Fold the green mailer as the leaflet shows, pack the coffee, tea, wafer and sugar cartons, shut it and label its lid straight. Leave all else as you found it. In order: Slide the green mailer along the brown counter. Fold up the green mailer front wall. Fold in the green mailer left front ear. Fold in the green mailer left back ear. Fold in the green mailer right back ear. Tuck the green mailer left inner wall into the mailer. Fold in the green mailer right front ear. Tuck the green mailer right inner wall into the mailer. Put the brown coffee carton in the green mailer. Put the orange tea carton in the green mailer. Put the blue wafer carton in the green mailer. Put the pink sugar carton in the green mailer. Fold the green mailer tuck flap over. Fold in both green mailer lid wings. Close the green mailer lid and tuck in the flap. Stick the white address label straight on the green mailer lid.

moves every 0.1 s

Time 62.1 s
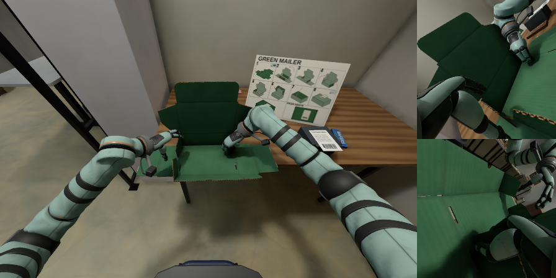C547 R521621346499598518404505471000t520535603i517543604m505537601e583586289 L465602334518593533454537420081t513510603i517411604m504411605e395602260 E500534

L490509480507482497500e513531464
L492510479508482497500e518532462
L494510479508482497500e521529460
L496510478508483498500e524526460
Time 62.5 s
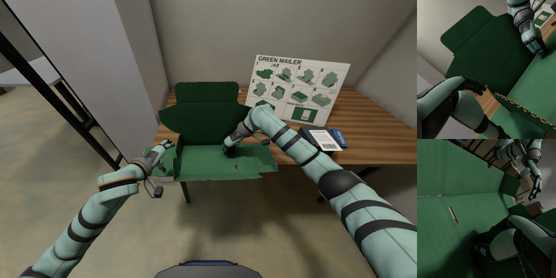C547 R521621346499598518405505471000t520535603i517543604m505537601e583586289 L461606325512587548478549416081t513510603i517411604m504411605e402615243 E500534

L499509477508484499500
L503509477509484500500
L508508477509484501500
L517505482509488504500
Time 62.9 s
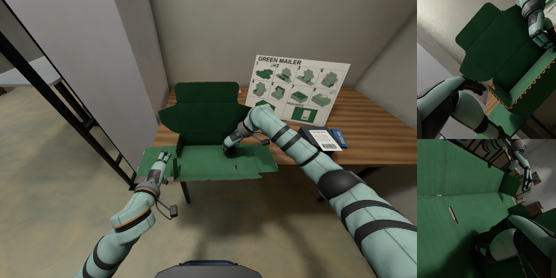C547 R521621346499598518404505471000t520535603i517543604m505537601e583586289 L463609316499580560498560420081t513510603i517411604m504411605e415624226 E500534

L525501488508492507500
L531498496506496510500e528506508
L533494502504499511500e526504520
L523489512501498508500e523502529
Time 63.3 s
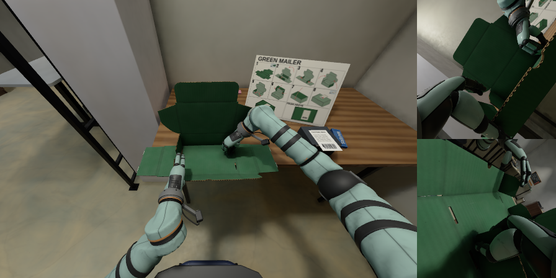C547 R521621346499598518404505471000t520535603i517543604m505537601e583586289 L475607315484573566493566425081t513510603i517411604m504411605e427627227 E500534

L509486520497497503500e519499534
L501488524495497500500e515496534
L497492522494496499500e513496526
L490498505498496498500
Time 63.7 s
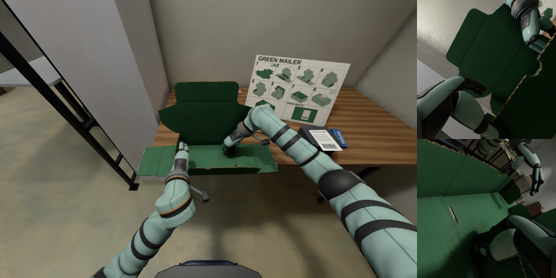C547 R521621346499598518404505471000t520535603i517543604m505537601e583586289 L475604324481578560497561420081t513512603i517411604m504411605e435626241 E500534

L481502487503497497500
L471505484505498496500
L464507490504498495500
L459508495504498495500e457493477
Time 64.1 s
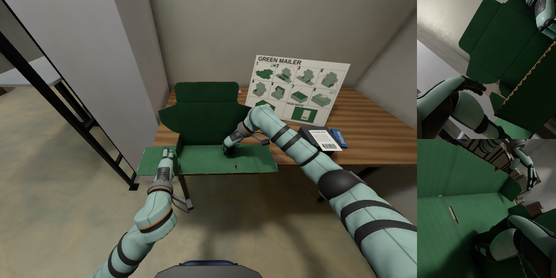C547 R521621346499598518404505471000t520535603i517543604m505537601e583586289 L462606319484575564504565424081t513511603i517411604m504411605e424626231 E500534

L456509496505499495500e453488476
L455509496505499495500e455485473
L456510497504498496500e460483473
L462514498506498497500
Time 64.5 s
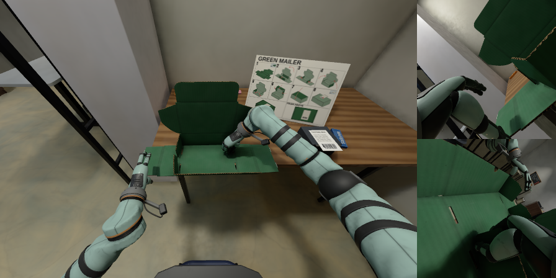C547 R521621346499598518404505471000t520535603i517543604m505537601e583586289 L443611317488571569510570430081t513511603i517411604m504411605e404619219 E500534

L469519500509498499500
L476524502511498501500
L482526503511499502500
L491517502507500501500
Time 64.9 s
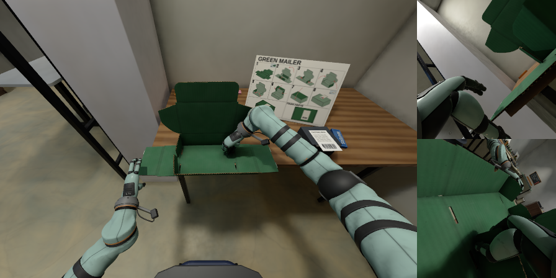C547 R521621346499598518404505471000t520535603i517543604m505537601e583586289 L433621319486560579510580441081t513511603i517411604m504411605e400616209 E500534

hold
L500500500
L500499500
hold
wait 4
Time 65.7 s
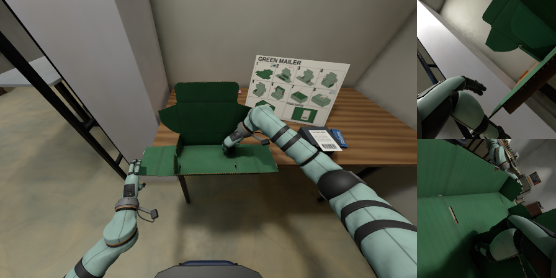C547 R521621346499598518404505471000t520535603i517543604m505537601e583586289 L433621319486559579511581442081t513511603i517411604m504411605e400616208 E500534

R500507499 L499500510502500501500e498501511
R500508499 L498501520503501501500
R500509499 L498501523503502500500
R500510499 L498498521504503498500
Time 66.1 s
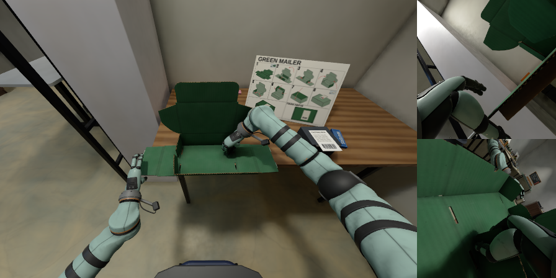C547 R521621347499598518404505471000t520535603i517543604m505537601e583586289 L432622327487555582509583445081t513511603i517411604m504411605e400617215 E500534

L498488512504504493500
L499478503504506488500
L502471501504508486500e487493502
L506469502503509487500e486492507
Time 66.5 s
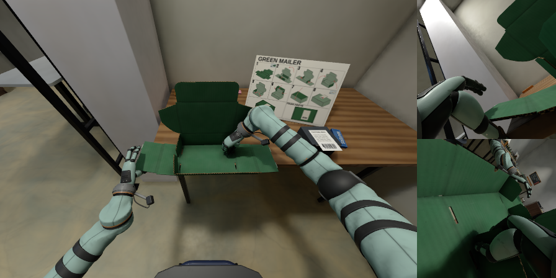C547 R521621347499598518404504471000t520535603i517543604m505537600e583586289 L433612329505551586519584449081t513511603i517411604m504411605e397615217 E500534

L509469502501508489500e488492510
L512469502499506490500e489492514
L514472504493502491500e491493524
L516477505486499493500e496496533
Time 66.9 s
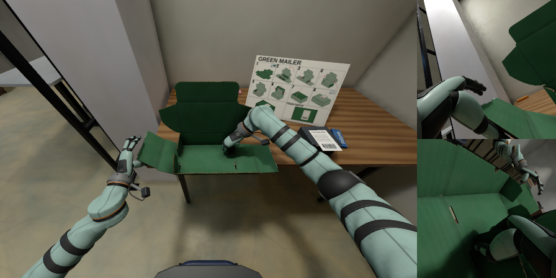C547 R521621347499598518404505471000t521535603i517542604m505536600e583586289 L439600330518555582528577442081t512512603i517411604m504411605e392612223 E500534

L516484504483497495500e503500534
L514489502482497497500t501498501
L514493502481497498500
L515497503480497499500t501498501
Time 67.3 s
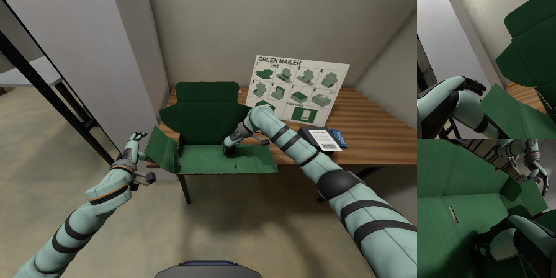C547 R521621347499598518404505471000t521535603i517542604m505536600e583586289 L445597331518574565534557426081t512511603i517411604m504411605e396613238 E500534

L515499503483501499500
L516500503487506498500
L516502499490510497500
R500508499 L516504493493514496500t502500500
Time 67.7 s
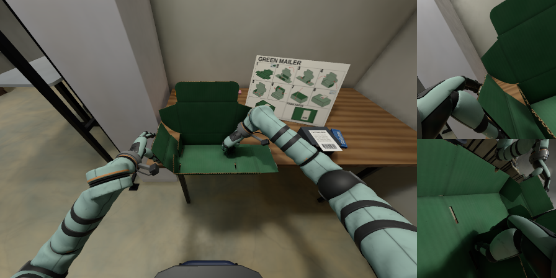C547 R521621347499598518404505471000t521535603i517542604m505536600e583586289 L452598330527584548526542413081t512509604i517411604m504411605e402614247 E500534

R501507499 L515503484498516495500e479491489
R501506499 L512501477501516494500e476491479
L506500483501510496500t500501500
L502499494t499501500
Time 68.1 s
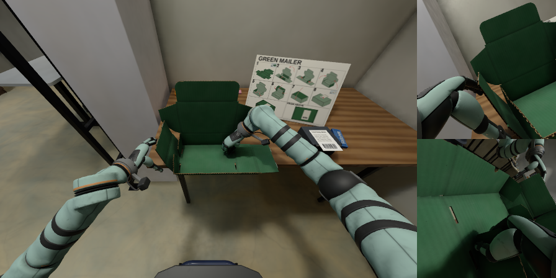C547 R521621346499598518404505471000t521535603i517543604m505537600e583586289 L457598322540581542513541410081t514510603i517410604m504411605e394610240 E500534

Li501501501
hold
hold
Li502501500
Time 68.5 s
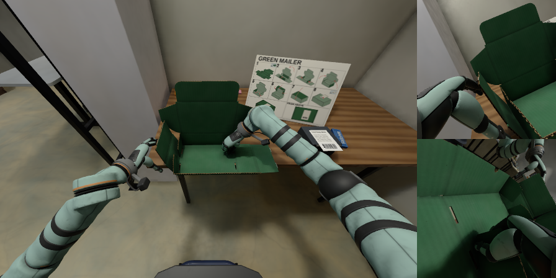C547 R521621346499598518404505471000t521535603i517543604m505537600e583586289 L456598322540581542513541410081t513510603i517410604m504411605e394610240 E500534

L502500500i502501500
hold
hold
hold
L505502495507500500500
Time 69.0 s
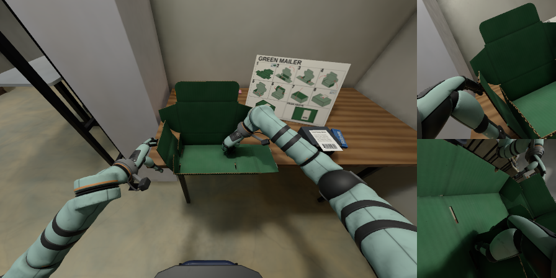C547 R521621346499598518404505471000t521535603i517543604m505537600e583586289 L457598322540581542513541410081t513510603i518414605m504411605e394611240 E500534

L508504489515500499500i500496499
L509505487519501499500
L510504487519501500500i500495498
L510504487519500500500
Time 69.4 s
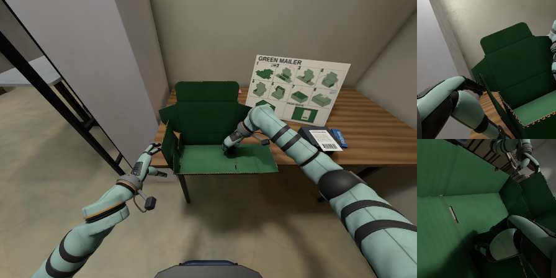C547 R521621346499598518404505471000t521535603i517543604m505537600e583586289 L460600318541568561513562422081t513510603i518411604m504411605e399616225 E500534

L510505487519500499500
L511505489518501499500
L513504491516501500500i501497499
L516502496511502500500
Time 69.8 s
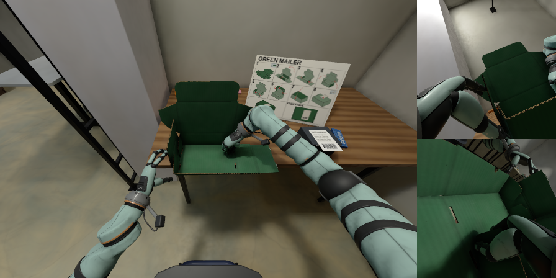C547 R521621346499598518404505471000t521535603i517543604m505537600e583586289 L465601314541550576513580441081t513510603i517411604m504411605e411621209 E500534

L517498503504503501500
L514495510496505503500e482497534
L510495515490508505500i501500500e462488553
L507496518487509507500e459480560
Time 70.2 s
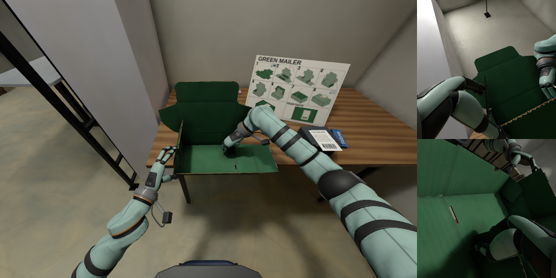C547 R521621346499598518404505471000t521535603i517543604m505537600e583586289 L471600318545554571506578438081t513511603i518408603m504411605e406620220 E500534

L506497518487510508500i501502501
L507498516488511509500
L506499515488510509500i501503501
L506501512487509509500i501503501
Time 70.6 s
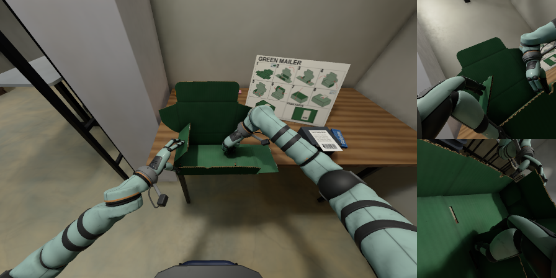C547 R521621346499598518404505471000t521535603i517543604m505537600e583586289 L473600324547571553487565425081t513512603i518409603m504411605e393608243 E500534

L506503510485508509500
L505504508483507509500t500497501i500502501
L504505507482506509500
L503506505482505508500
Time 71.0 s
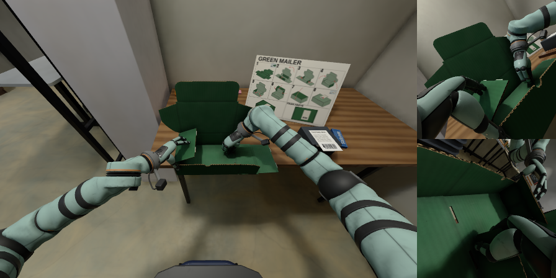C547 R521621346499598518404505471000t521535603i517543604m505537600e583586289 L475603327540587530471543414081t513512603i519411604m504410605e388595259 E500534

L502506504484504507500t499497501
L500505502487505506500i499500500m499501501
L499505500491506506500t499497501i499499500
L497505498497510506500
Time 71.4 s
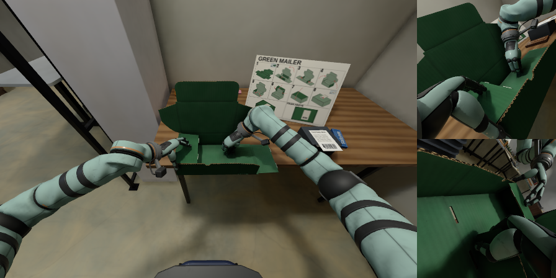C547 R521621346499598518404505471000t521535603i517543604m505537600e583586289 L475605327533594510461523411081t513510603i518412605m504409605e387586268 E500534

L495504496503514506500
L495504495506515506500m499503500
L495504495506515505500m499504500
L497503497504510503500t498500500m500505501
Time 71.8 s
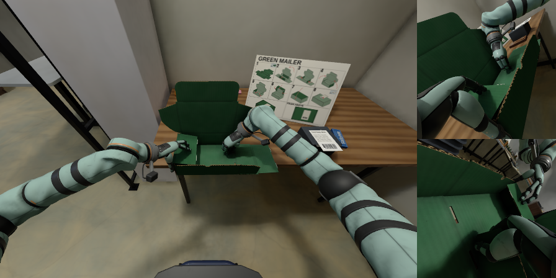C547 R521621346499598518404505471000t521535603i517543604m505537600e583586289 L472607325527596511441525423081t513509604i518412605m503407604e383581266 E500534

hold
Lt500502499m500507501
Lm501507501
L501500500499501500500t501497501i500503501m501508501
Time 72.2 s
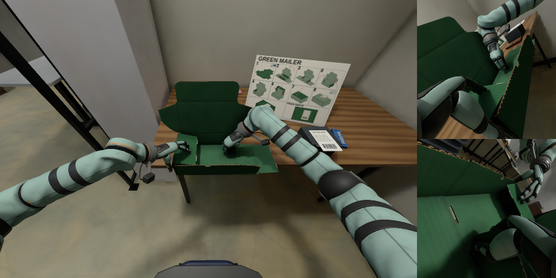C547 R521621346499598518404504471000t521535603i517543604m505537600e583586289 L472607325526596512439526425081t512510603i518412605m503408604e383581266 E500534

L501501504500507502500t500491501i500508501m501511501
L501501509502514503500t500485501i500512500m500514500
L501501511502518504500t500487500m500513500
L501501511502518504500t500490500m500513501
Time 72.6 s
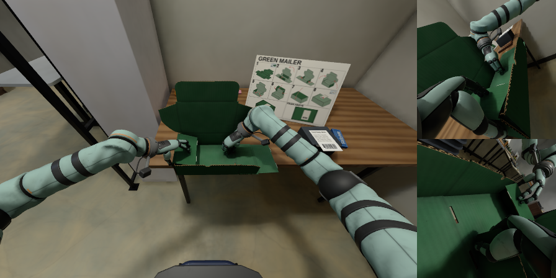C547 R521621346499598518404505471000t521535603i517543604m505537600e583586289 L472607328524597509425524438064t512498605i517424606m504418604e383577269 E500534

L501501511503518504500t500504500i500506499m500513501
L501501512503518504500i500511500m499513501
L501502512502516504500i500513500m499499500
L501503511501513504500i500512500
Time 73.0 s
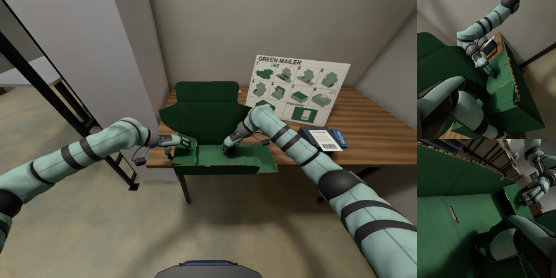C547 R521621346499598518404505471000t521535603i517543604m505537600e583586289 L472608333521598507411522461057t512501605i517434605m504429605e387574275 E500534

L502504509500509504500i500512500
L503504508500506503500t501492501i500503500m500505500
L503505507500504503500m500507500
L503505507499503503500
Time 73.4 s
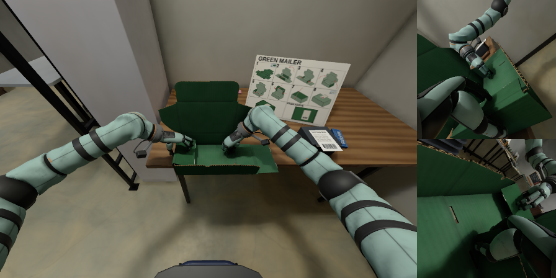C547 R521621346499598518404505471000t521535603i517543604m505537600e583586289 L473609336517598505406518471050t513497605i518439605m503429605e391575279 E500534

L503506507499502504500t500496500i499501499m500504500
L502506506500502504500t500497500i499503500m500503500
L502507504502503504500
L501507502503503504500t500496500i500503500m500502500
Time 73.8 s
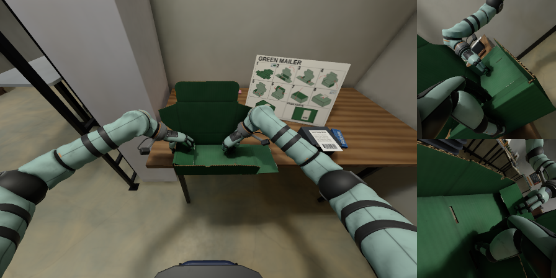C547 R521621346499598518404505471000t521535603i517543604m505537600e583586289 L473611339512599505404513475045t513494605i518440605m503433605e394575282 E500534

L500508501504503504500m500502500
L499508501504503504500t500495499i500502499m500502499
L499508501505503504500i500502499m500502499
L499508500505503504500t499496500i500504500m500503500
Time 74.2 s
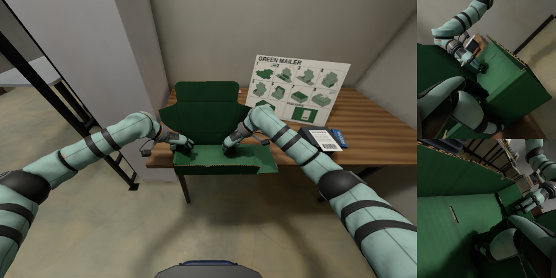C547 R521621346499598518404505471000t521535603i517543604m505537600e583586289 L473615340507599510402509481039t513491605i518442604m503435605e395575282 E500534

L498508500506503504500t499496500i500506500m500504500
L498508500507502504500t500495500m500504500
L497507500508502504500t500495499i500506499m500505500
L497508500507502504500t501495499i500505499m500505500
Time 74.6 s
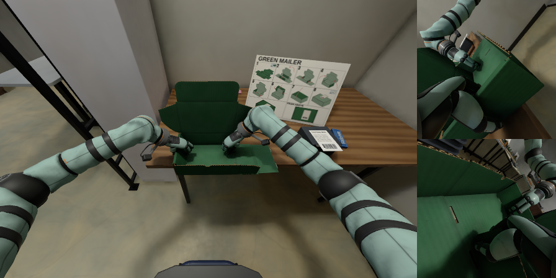C547 R521621346499598518404505471000t521535603i517543604m505537600e583586289 L471618340502598520401505485031t513486605i518446605m503440605e394577281 E500534

L499506501504501503500
Li500505500
Lt500498500i499506499
Lt500497500i499507499m500501500
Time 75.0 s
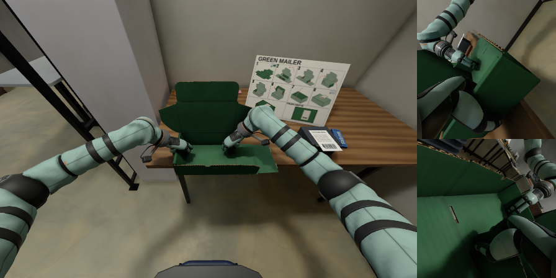C547 R521621346499598518404505471000t521535603i517543604m505537600e583586289 L471618340500597523401503487026t513483604i518446605m504443605e394577281 E500534

L499504500501499501500t500496500i499508498
L498504500504500502500t501495499i500509497m500502499
L498503501507500503500t501494499i500510497
L497503501508500504500t501494499i499511497m500503499
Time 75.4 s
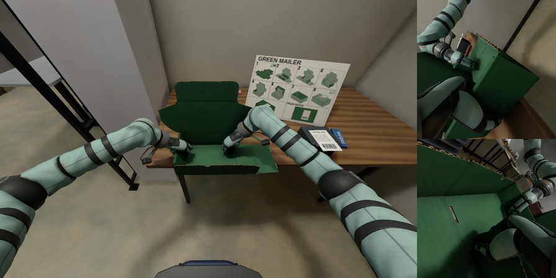C547 R521621346499598518404504471000t521535603i517543604m505537600e583586289 L471618341499596529401502488024t513482604i519446605m504444604e393577280 E500534

L496503501508500504500t501493499i499512496
L496502501508500504500t501493499i499514496
L495502501508499504500t501493499i499515495m500504499
L496502501506499503500t500493498i498516494
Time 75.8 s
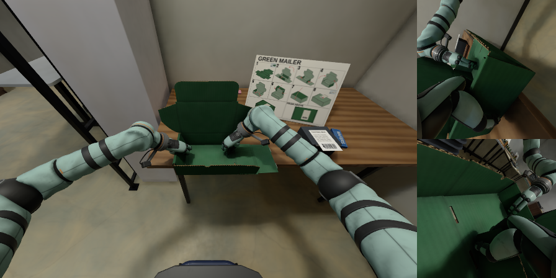C547 R521621346499598518404504471000t521535603i517543604m505537600e583586289 L470618341496592538401500489022t513479603i519445605m503444605e392578278 E500534

L496502502504499502500t500493498i498517494m500505498
L496502502503499502500t500492498i498517494
hold
L497501502t501492498i499516494m500504498
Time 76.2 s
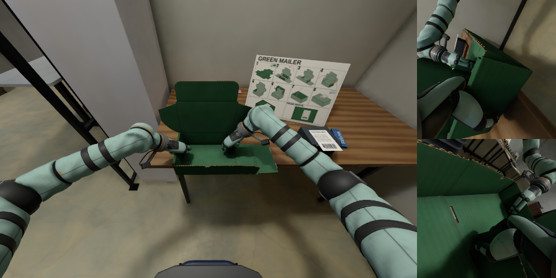C547 R521621346499598518404504471000t521535603i517543604m505537600e583586289 L469618341495591540401499489016t513476603i517449604m503447603e391578277 E500534

L498501502502499501500t502487497i499520493m500508498
L498500502t502486496i500520492
Lt502485496i500520493m500507499
Lt501484494i502515494m500505499
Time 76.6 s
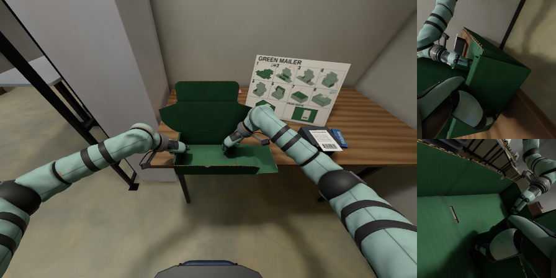C547 R521621346499598518404504471000t521535603i517543604m505537600e583586289 L469618341494591542401499488006t513473603i515457603m503454602e391578277 E500534

Lt501482494i502517493m500505499
Lt501480493i499519492m501506499
Lt501478492i498520491m501507498
Lt502476490i498522489m501508497
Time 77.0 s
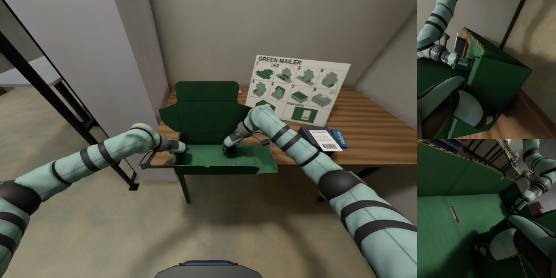C547 R521621346499598518404504471000t521535603i517543604m505537600e583586289 L469618341494591542401499488004t513473603i518458605m504455603e391578277 E500534

Lt502475489
hold
Lt502473488i497523487m500508496
hold
Lt502471486i497524486m500509495
hold
Lt503470485i497525485
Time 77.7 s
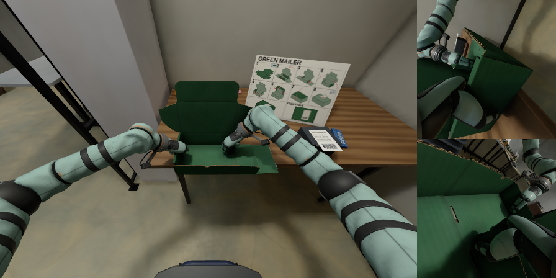C547 R521621346499598518404504471000t521535603i517543604m505537600e583586289 L469618341495591542401499488004t513473603i518458605m506456603e391578277 E500534

L499504500500499501500t502473487i497523487
L499508500501498503500t501479492i498518490m498506496
L499511500t500484494i498516492m498505497
L499513500t501485495i499513494m498503499
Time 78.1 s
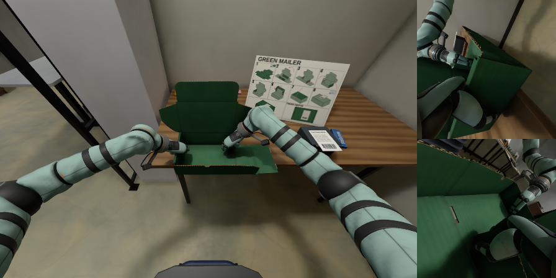C547 R521621347499598518404504471000t521535603i517543604m505537601e583586289 L469619341493590543401498487004t512474603i518458605m504456603e392579278 E500534

L498515501t502487496i499511495m499502500
L498516501t502489497i500510496
L499515502t503490498i501510496m500502500
L499515501t503491498
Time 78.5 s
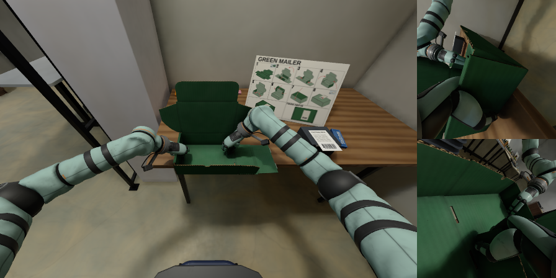C547 R521621347499598518404505471000t521535603i517543604m505537601e583586290 L469620342493590543401498487005t511474603i518458605m503455604e392580278 E500534

L499515501t503492498i498509496m500501499
R500506500
Li500508497m500501499
L498515502t503492498
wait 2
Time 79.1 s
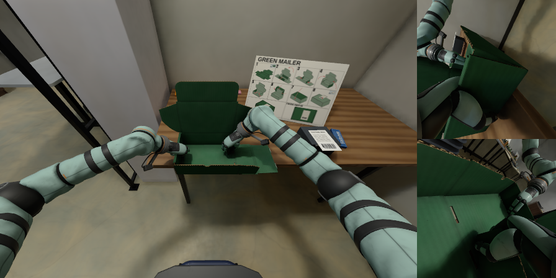C547 R521621347499598518404505471000t521535603i517543604m505537600e582586290 L469621342493590542401499487005t510474603i517458605m503455604e392580278 E500534

R500504500t498518491i500488494m499499499 L499513501t503493498
R500502500t500499500i500499500m500499500 L499511501
R501500500i500501500m500501500 L499510501
R501497499499502500500t500499500i500502500m501502501 L499508501
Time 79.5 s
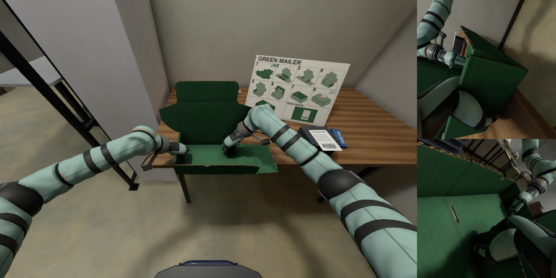C547 R521621346500598517404505471000t521532603i517544604m505537601e583586289 L469620341493590542401499487006t511474603i518458605m503455604e392580277 E500534

R503494499498506501500t499500499i500503500m501503500
R506491499498511502500t499499500i500503500m501504501 L499507501
R509489498497515502500t496491500i500511500m501511502
R509489498496516502500t493484501i500515501m500516503
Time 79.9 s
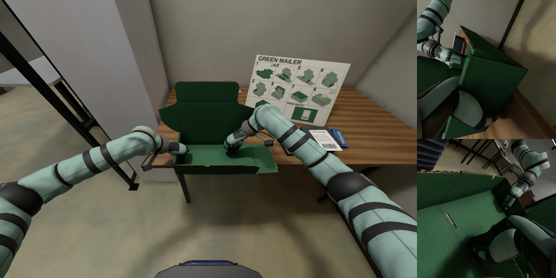C547 R524617345500599514401502489007t519528603i517550604m506545602e587585287 L469620341493590542401498487006t511474603i518457606m503455604e392579277 E500534

R508489498497516502500t492486501i501513501m499518503
R508487499497517502500t495492501
R506484499498517502500t498498500m498507501
R503481500499517502500t499501500
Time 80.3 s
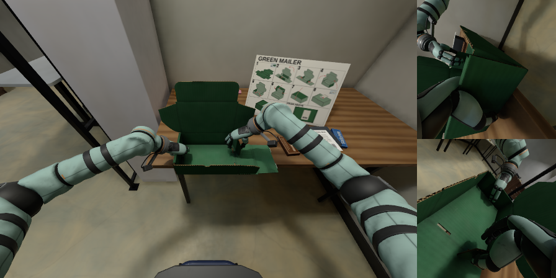C547 R527611345500599511401499514031t513517604i518560605m504560605e594584285 L469620341493590542401498487006t511474603i518457606m503455604e392579277 E500534

R502479501499517502500
R502478501499518502500e507495498
R503479500499518502500
R503481500499517502500
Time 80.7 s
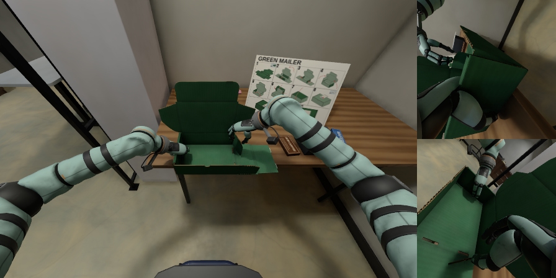C547 R528601345500600509409496541030t513518604i518560605m504560605e598581284 L469620341493590542401498487006t511474603i518457606m503455604e392580277 E500534

R501488500499510502500
R500496500500503501500
hold
hold
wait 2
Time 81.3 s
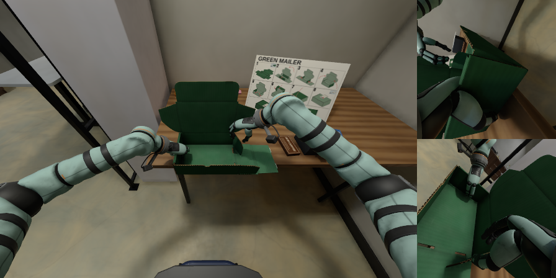C547 R528599345499600509411495546030t513518604i518560605m504560605e599579284 L469620341493590542401498487006t511474603i518457606m503455604e392580277 E500534

R504500494498506502500t500494500i500506500m500506500
R509499488496512505500t500488500i500512500m500512500
R511499486496514507500t500483500i500516500m500517500
R510499486497515507500t500481500i500518500m500518500
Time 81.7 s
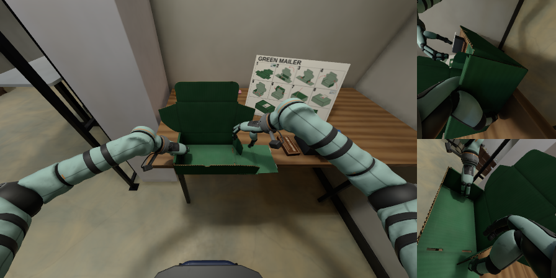C547 R532599340493600505421491561055t513506605i518573605m504574605e604580279 L469620341493590542401498487006t511474603i518457606m503455604e392580277 E500534

R510500486497515507500t500481499i500515500m500518500
R510500486496514507500i500510499m500513500
R510500486496514507500i500507499
R510500486496515507500
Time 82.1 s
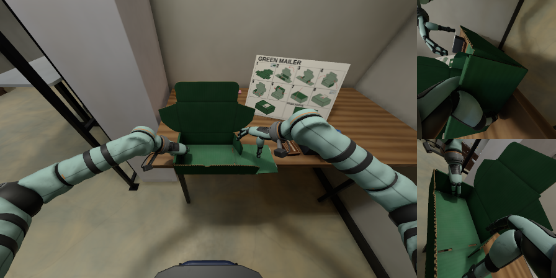C547 R536599333483599503438487577081t513490603i518588605m504589605e611581271 L469620341493590542401498487006t511474603i518457606m503455604e392580277 E500534

R510500486496515507500
R510500486496514507500
R510500485496515507500
R510501486496515507500e509505482
